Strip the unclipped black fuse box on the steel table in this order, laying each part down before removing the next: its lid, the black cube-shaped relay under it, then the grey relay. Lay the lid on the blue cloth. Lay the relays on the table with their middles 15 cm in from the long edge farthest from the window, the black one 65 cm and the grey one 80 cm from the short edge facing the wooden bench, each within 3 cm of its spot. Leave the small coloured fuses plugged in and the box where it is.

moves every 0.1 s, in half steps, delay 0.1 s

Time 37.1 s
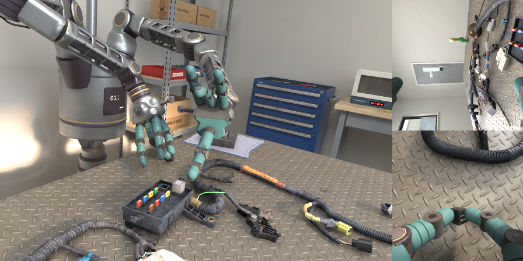C516 R484605540553582478470494405018t500478730i537647721m500525735r463649718e361481499 L507557450470510405503599510202t500620731i537336707m500383735r463336706e498503630

R498498502t500491501i500509494m500506500r500504497
Rt500487501i500508494m500508499r500510493
Rm500506500r500512491
Rt500495501i500508493m500502500r500509492
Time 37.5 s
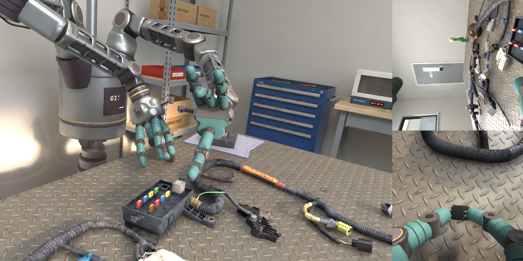C516 R484605540553582478470494405032t500470731i537652717m500530735r463653716e361481499 L507557450470510405503599510202t500620731i537336707m500383735r463336706e498503630

R498490502i500509492r500505496
R498478502i500509492m500499500r500505495
R500460500r500504496e496470501
R500442498r500505495e490454501
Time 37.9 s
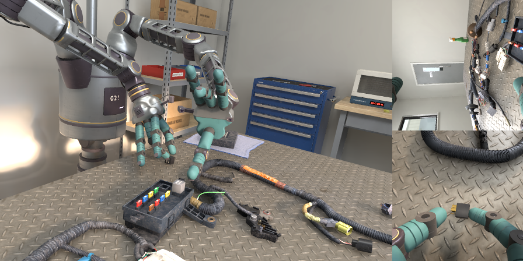C516 R483604540553582478470494405039t500465732i537661709m500533735r463660711e361479499 L507557450470510405503599510202t500620731i537336707m500383735r463336706e498503630

R498436484r500504496
R495446450500502500500i500501499r500504496
R493460418r500504496e454436506
R489470396r500504496e449444509
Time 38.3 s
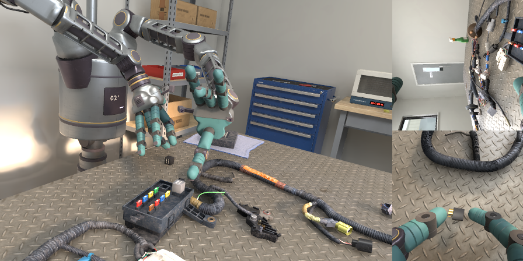C516 R483593536553582478470493405039t500465732i537663707m500532735r463658712e357468500 L507557450470510405503599510202t500620731i537336707m500383735r463336706e498503630

R489474391500502500500r500504496e457450510 L498496502
R487476391r500508493
R487476393500504498500
R487476391e480460513
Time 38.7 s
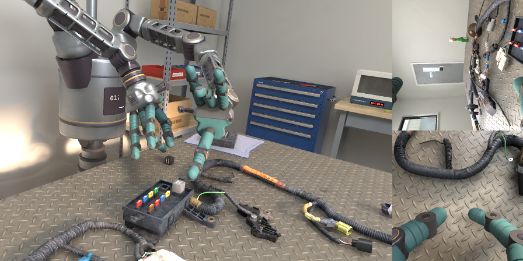C516 R481588514552582478469494405039t500465732i537664707m500532735r463655714e348456502 L507557450470510405503599510202t500620731i537336707m500383735r463336706e498503630

R489476391498504500500r500506494e490464512
R489476391498504500500
R489476392r500505496
R487478393498504500500r500506494e516464512
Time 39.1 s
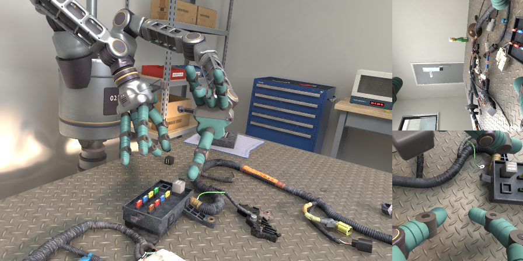C516 R480584492553582478467495406039t500465732i537664707m500532735r463660710e344446505 L507557450470511405503599510202t500620731i537336707m500383735r463336706e498503630

R491478396r500504496e523472509
R506478398498504500500e539482507
R525480406e551496501
R544484423e553518492
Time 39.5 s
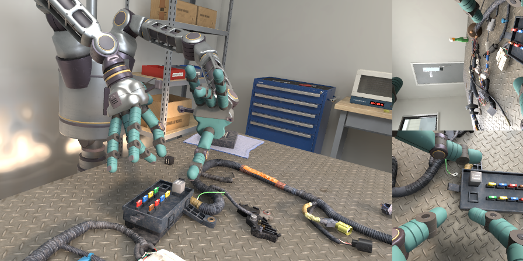C516 R478581470553582477466496406039t500465732i537664706m500532735r463665706e348438508 L507557450470510405503599510202t500620731i537336707m500383735r463336706e498503630

R551488446e547532487
R546494469496504501500e538536487
R534496483
R518494496
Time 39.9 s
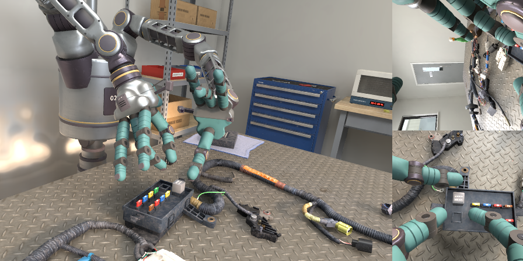C516 R488579457552582477465496406039t500465732i537664706m500532735r463665706e356442506 L507557450470511405503599510202t500620731i537336707m500383735r463336706e498503630

hold
hold
hold
R501498504
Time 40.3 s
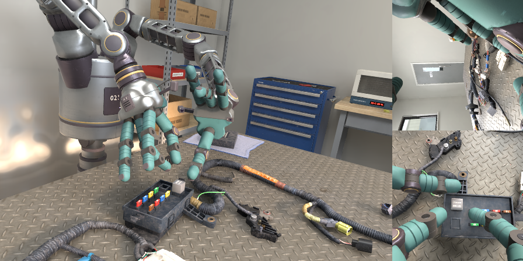C516 R490579456552582476464495407039t500465732i537664706m500532735r463665706e358443506 L507557450470510405503599510202t500620731i537336707m500383735r463336706e498503630

hold
hold
R501496504
hold
hold
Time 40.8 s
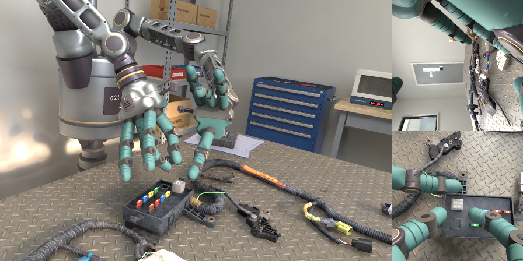C516 R490579456552582475464495407039t500465732i537664706m500532735r463665706e358443506 L507557450470510405503599510202t500620731i537336707m500383735r463336706e498503630

hold
R506508501 L499510506
R514520498 L499524506
R523534495 L499538504
R525538490 L500536502
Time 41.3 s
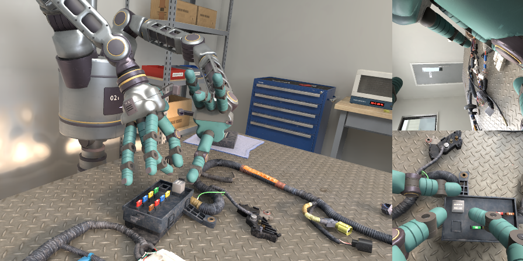C516 R492582455552582476465495407039t500465732i537664706m500532735r463665706e360445506 L507560451470511405503599510202t500620731i537336707m500383735r463336706e497505630

R519536493 L499530504
R512530496 L499522506
R508522499 L499518506
R504520501 L499522504
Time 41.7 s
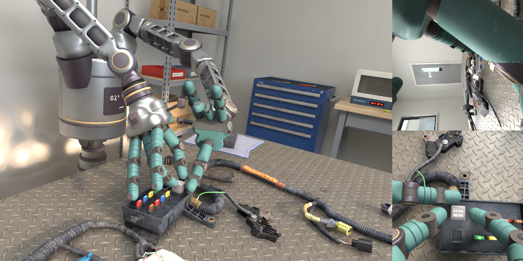C516 R496590453552582476465495407039t500465732i537664706m500532735r463664706e365452504 L507567451470510405503599510202t500620731i537336707m500383735r463336706e494510628

L496526503t500501500
R498502502 L496530503
Lt500510497
R500498502 L494518501t500515495
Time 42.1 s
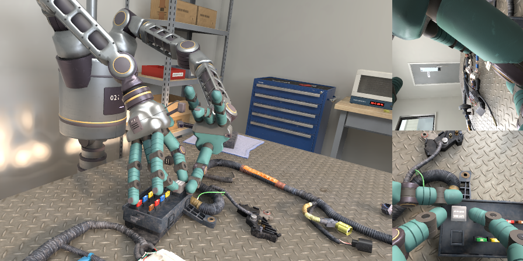C516 R497593453552582475464495407039t500465732i537664706m500532735r463664706e366454503 L508570451470511405503599511195t500606736i537336707m500383735r463336706e493513626

Lt500520493
Lt500523491
Lt500525490
Lt500527488
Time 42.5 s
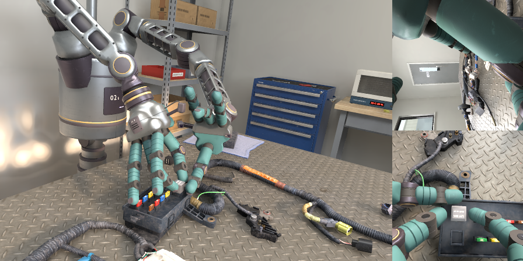C516 R497593453552582475464495407039t500465732i537664706m500532735r463664706e366455503 L508570451470512405503599511195t500607737i537336707m500383735r463336706e492513626

R500498502t500503500m500497500 Lt500529487
R500500500t500505500m500495500 L494520501t500531486
R500502498500498500500m500495500 L494524501t500532485
R500504498t500505500m500495500 L494528501t500533484
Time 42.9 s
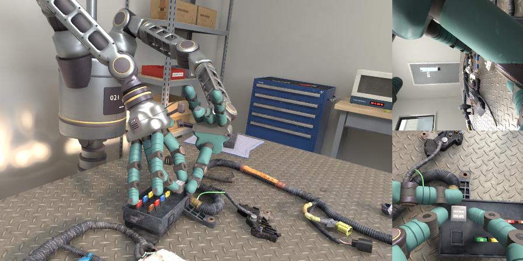C516 R497593453552582475464494407032t500468732i537664706m500529735r463664706e366455503 L508570451470511405502599511198t500609736i537336707m500383735r463336706e492513626

R500506500t500505500m500495500 L494530501t500535483
R500504502t500505500m500495500 Lt500537482
R500504500t500504500m500500499 L494532503t500538481
Rt500512496i500496504m500479492r500495504 Lt500538481
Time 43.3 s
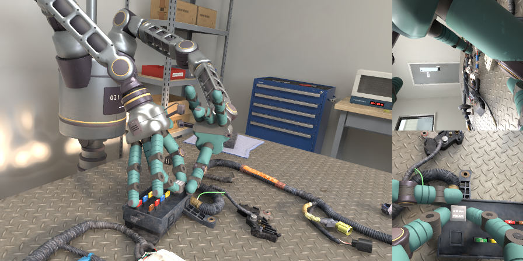C516 R497594453553582476465495406025t500473732i537664706m500526735r463664706e366456503 L508570451470511405502599511198t500610735i537336707m500383735r463336706e491513625

Rt500525489i500490508m500459480r500490508 Lt500539481
Rt500535482i500490508m500444468r500490508 Lt500539480
Rt500535482i500490508m500446469r500490508 Lt500540480
Rt500535482i500490507m500445469r500490507 Lt500539479
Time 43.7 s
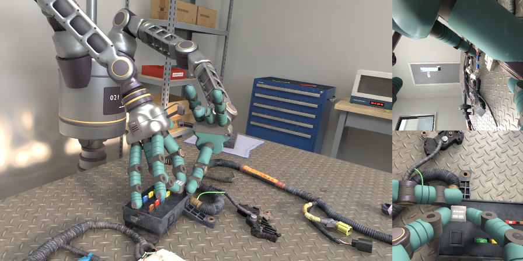C516 R497594453553582476465495406020t500475731i537655714m500524734r463655714e366457503 L508570451470511405502599511199t500610735i537336707m500383735r463336706e491513625

R498496502498500502500t500535483i500490507r500490507 Lt500540479
R500490502494500503500i500489507r500489507 Lt500541479
R501484504491498505500i500489507r500489507 L494534503t500541479
R501478504487494506500i500489506r500489506
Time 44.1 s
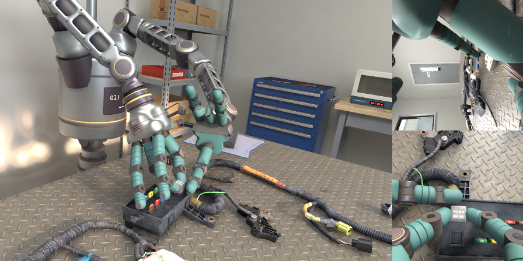C516 R497594453551582474465492407020t500475731i537643723m500524734r463643722e368456503 L508569451470511405502599511200t500611734i537336707m500383735r463336706e491513625

R501474504485488506500i500489506r500489506 Lt500541478
R501472504484480504500i500490505r500489506
R498472502488474504500i500490505r500491505 Lt500542478
R498470500492472501500
